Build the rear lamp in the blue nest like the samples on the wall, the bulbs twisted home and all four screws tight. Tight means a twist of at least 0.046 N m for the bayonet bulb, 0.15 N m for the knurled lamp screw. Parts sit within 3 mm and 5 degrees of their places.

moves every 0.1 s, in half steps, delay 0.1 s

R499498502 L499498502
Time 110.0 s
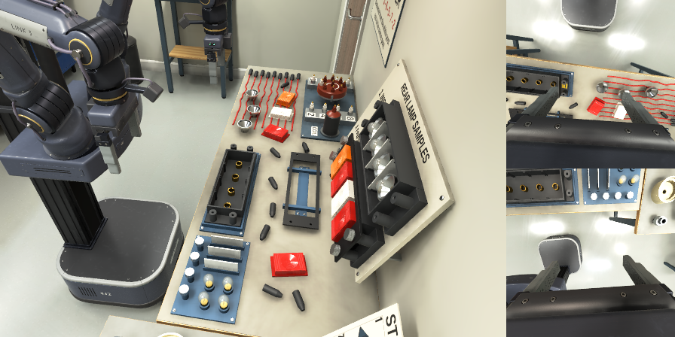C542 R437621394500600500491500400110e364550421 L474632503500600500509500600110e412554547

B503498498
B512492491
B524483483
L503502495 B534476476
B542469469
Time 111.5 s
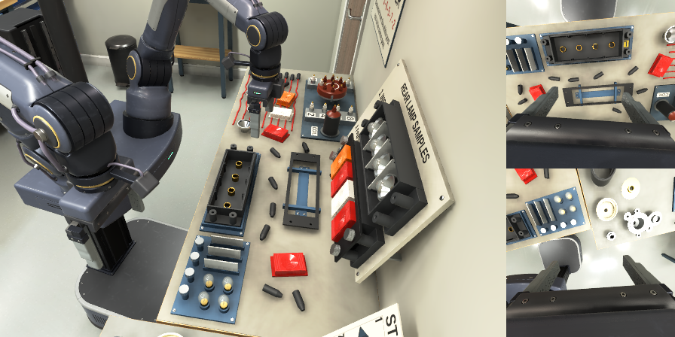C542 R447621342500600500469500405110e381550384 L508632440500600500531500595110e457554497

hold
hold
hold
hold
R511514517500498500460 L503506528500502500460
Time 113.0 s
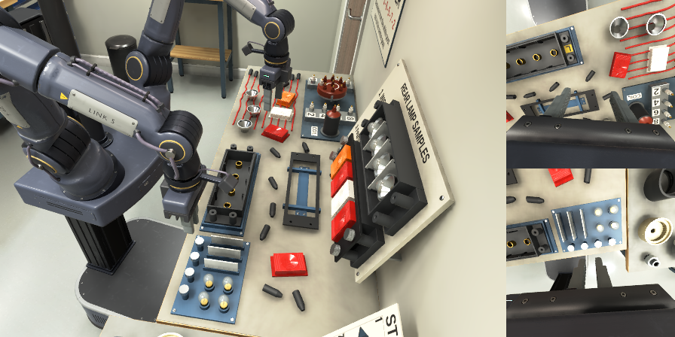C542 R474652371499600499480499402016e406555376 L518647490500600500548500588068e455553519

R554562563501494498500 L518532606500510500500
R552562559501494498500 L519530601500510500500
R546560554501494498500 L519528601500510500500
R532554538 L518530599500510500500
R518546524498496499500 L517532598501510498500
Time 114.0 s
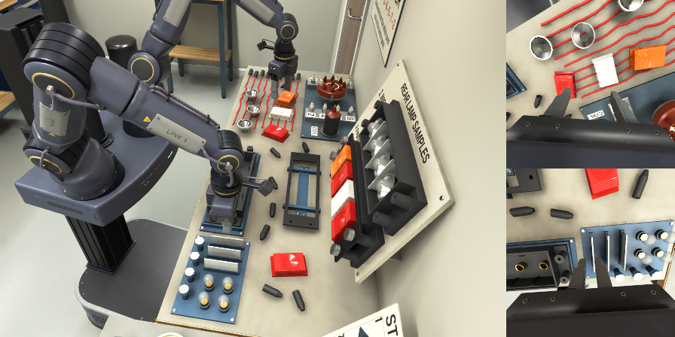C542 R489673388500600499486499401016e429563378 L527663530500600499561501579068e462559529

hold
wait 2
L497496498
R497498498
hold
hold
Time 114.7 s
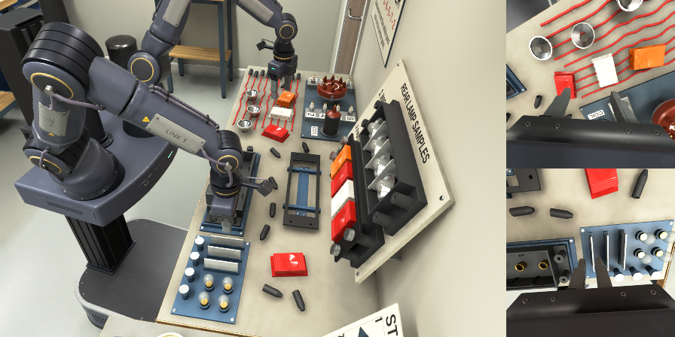C542 R488673388500600499486499401016e429563377 L526663529500600500562500579068e462559529

hold
R496516499
R494534498
R492546497503500499500
R492548497503502499500
R494544498
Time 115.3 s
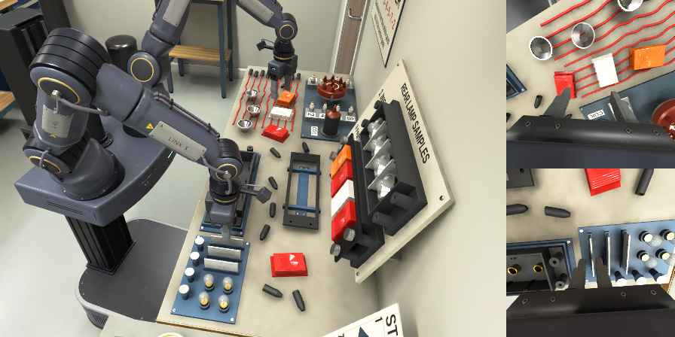C542 R487681387500600500486500401016e434567376 L526663529500600500562500579068e462559529

R498532499
R498520499
hold
hold
R497498501500500500484
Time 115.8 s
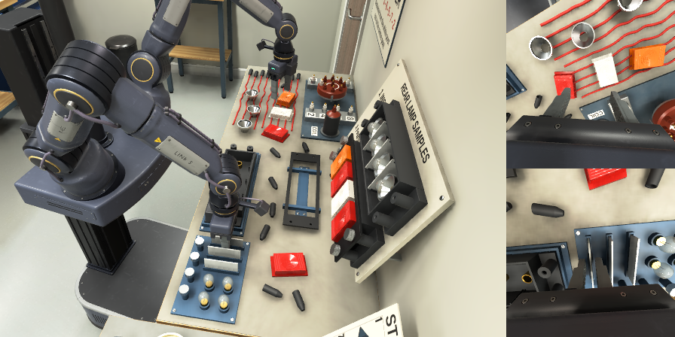C542 R487687387500600501486501401016e436569376 L526663529500600500562500579068e462559529

hold
hold
hold
R498494499
R498476499
R499454502
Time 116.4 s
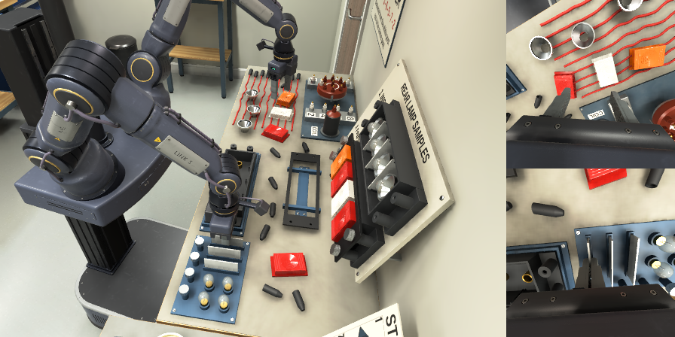C542 R487686387500600501486501401002e436569376 L526663529500600500562500579068e462559529

R499434504
R498428513
R500442543
R501462575
R500482594
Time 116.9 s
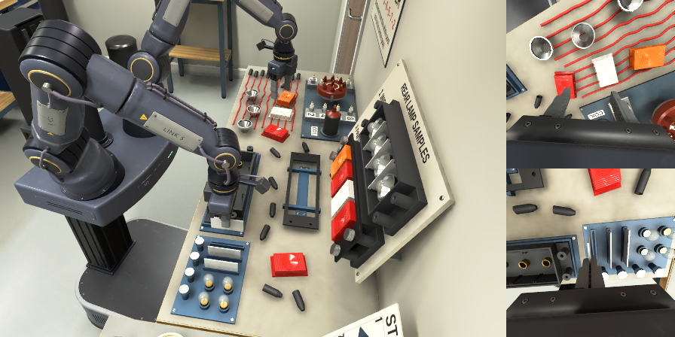C542 R487671391500600501486501401001e428562379 L526663529500600500562500579068e462559529

R501494599
R501500599
R501500597
R501498599e528506540
R501498599500498500500
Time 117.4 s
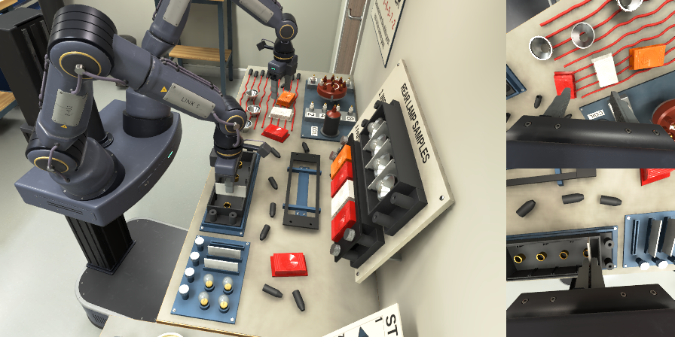C542 R488669421500600500486500401001e435561393 L526663529500600500562500579068e462559529

R501498597
R501498597
R501500597
R501504589
R499516562
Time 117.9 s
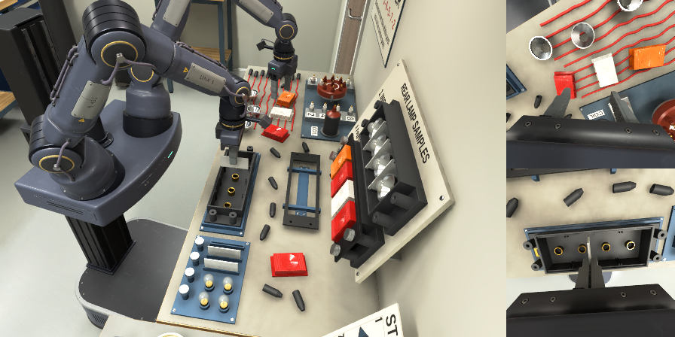C542 R489669448500600500486500401001e443564408 L526663530500600500562500579068e462559529

R498524535
R499518516
hold
hold
hold
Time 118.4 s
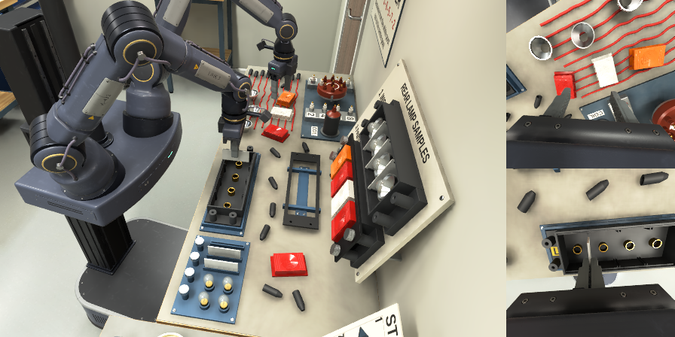C542 R489673456500600500486500401001e445566412 L526663529500600500562500579068e462559529

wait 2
R499504497501500498500
R501508498
R501508498
R501508498
R498510499
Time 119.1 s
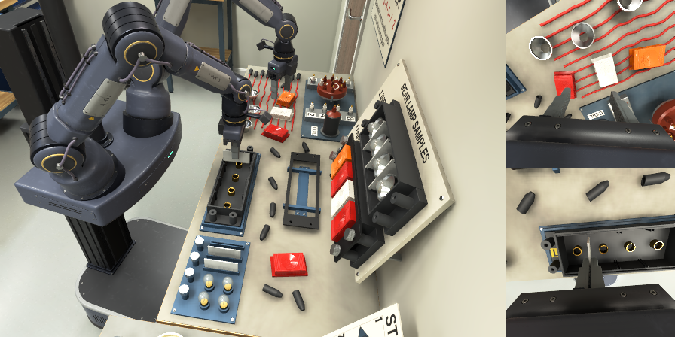C542 R490674455500600501486501401001e446566412 L526663530500600500562500579068e462559529

R497510501
R496510499
R497510498
R498510499
R498512499
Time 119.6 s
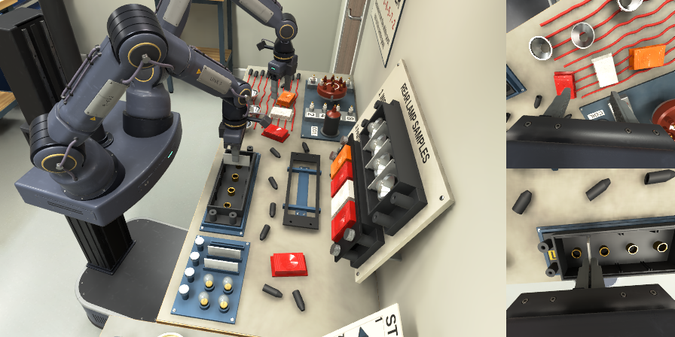C542 R490677455500600501486501401001e447568413 L526663530500600500562500579068e462559529

R498510499
R497510498
R497510498
R498510499
R498510499
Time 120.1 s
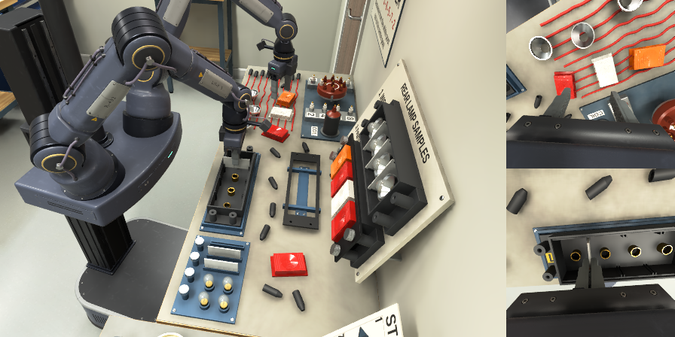C542 R490681455500600501487501401001e449569414 L526663530500600500562500579068e462559529

R498510499
R498510499
R498510499
R498508499
R498508499
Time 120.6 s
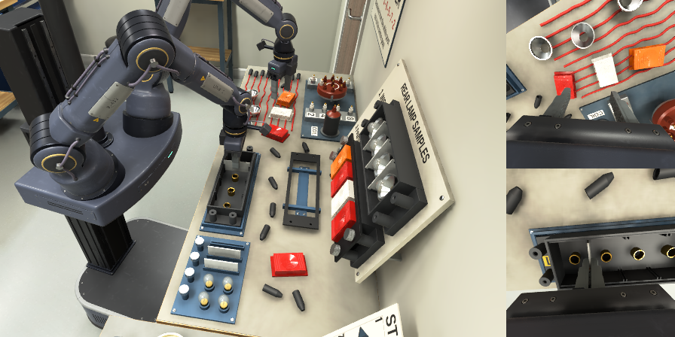C542 R490684455500600500486500401001e450571415 L526663530500600500562500579068e462559529

R497508501
R497504501
R497500498
hold
R498500499
R498500499500500500511
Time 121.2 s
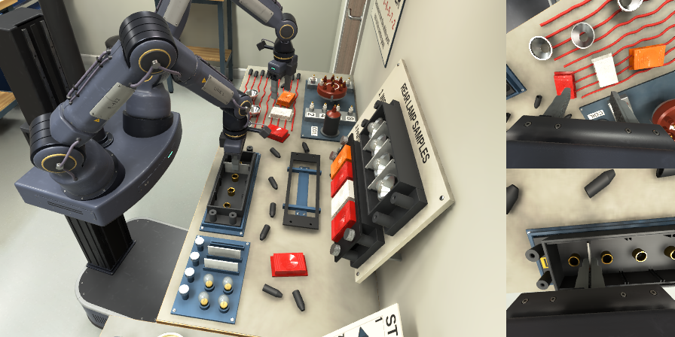C542 R490686455500600501486501401001e451571415 L526663530500600500562500579068e462559529

hold
hold
hold
hold
hold
R498492499
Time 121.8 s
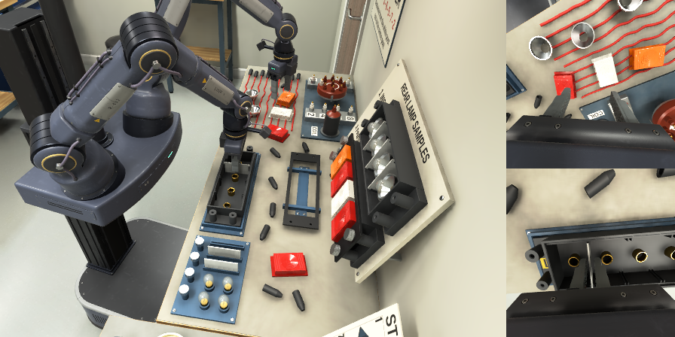C542 R490686455500600501486501401012e451572415 L526663530500600500562500579068e462559529

R498472499
R497450493
R496442473
R495446446500500500504
R494464419
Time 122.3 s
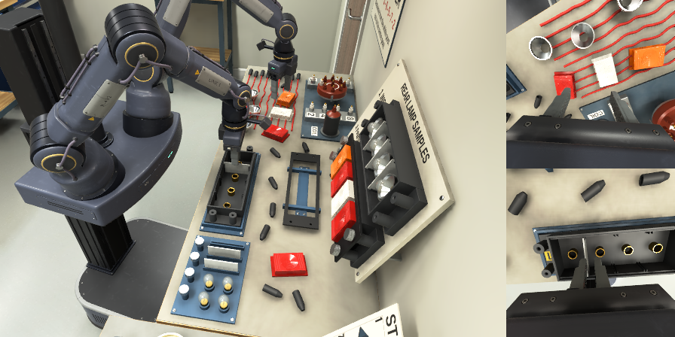C542 R490676452500600501486501401012e446567412 L526663530500600500562500579068e462559529

R493484402
R492496396e477492434
R493500399
R493500395
R493500399
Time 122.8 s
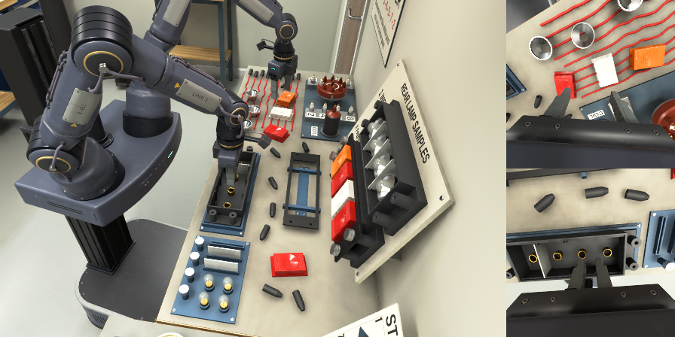C542 R488672422500600501486501401016e437562392 L526663529500600500562500579068e462559529

R492500396
R491500398
R494498397
R494498397
R494500400
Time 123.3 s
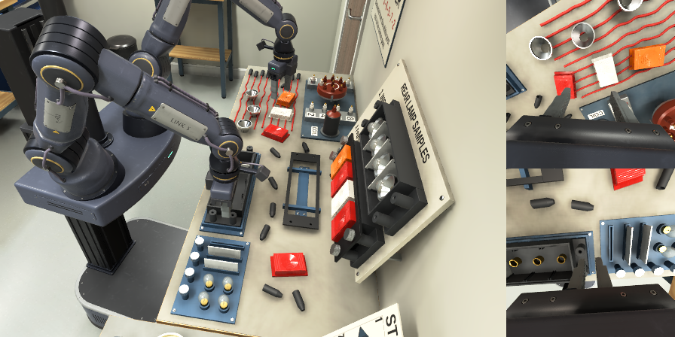C542 R487672397500600501486501401016e430562381 L526663529500600500562500579068e462559529

R493504406
R495516432
R496524459
R496516481
hold
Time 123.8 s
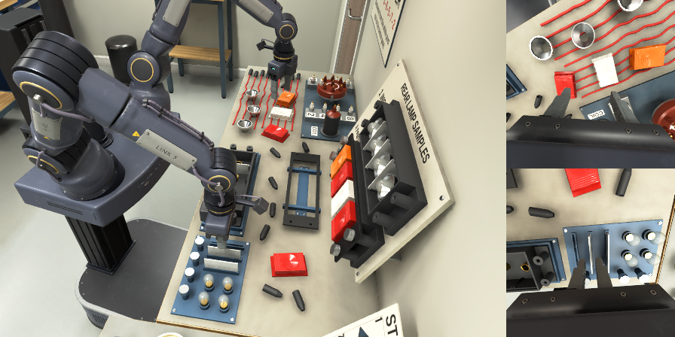C542 R486676378500600501486501401016e428565373 L526663529500600500562500579068e462559529

hold
hold
hold
R500502500
R499520502498502499500
R501540503
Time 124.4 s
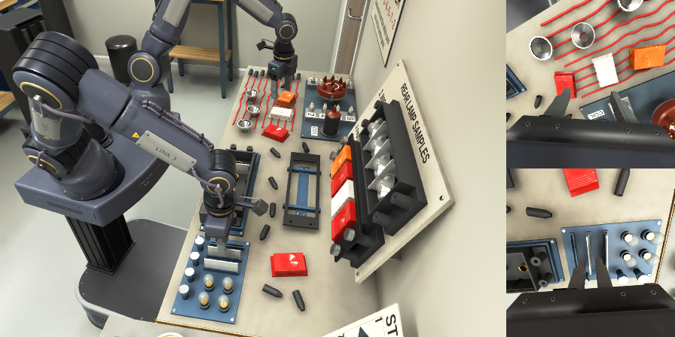C542 R486677378500600500486500401016e429565373 L526663529500600500562500579068e462559529

R499546504
R497542501
R497524498
hold
hold
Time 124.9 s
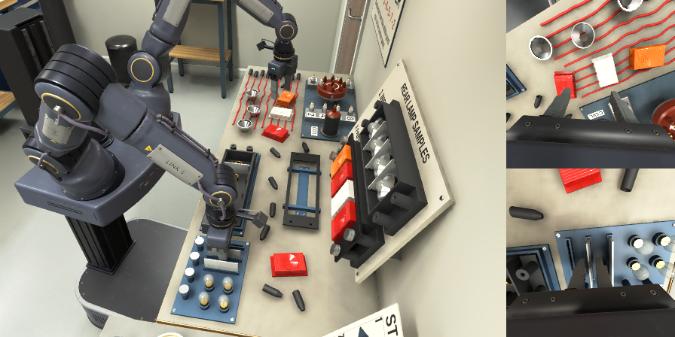C542 R486687378500600500486500401016e434569373 L526663529500600500562500579068e462559529

R499498502500500500484
hold
hold
hold
R497494501
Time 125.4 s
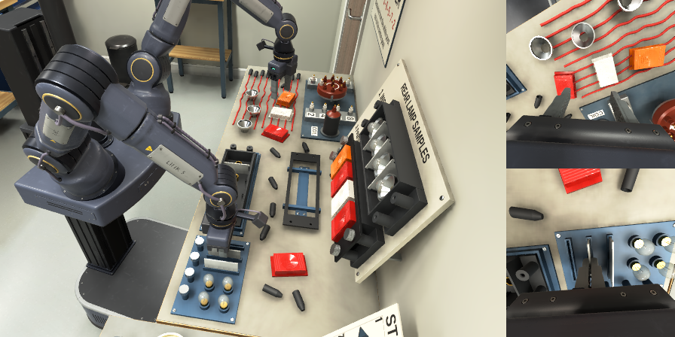C542 R486687378500600500486500401002e434569373 L526663529500600500562500579068e462559529

R497474501
R497450501
R498432506
R498426521
R501442553
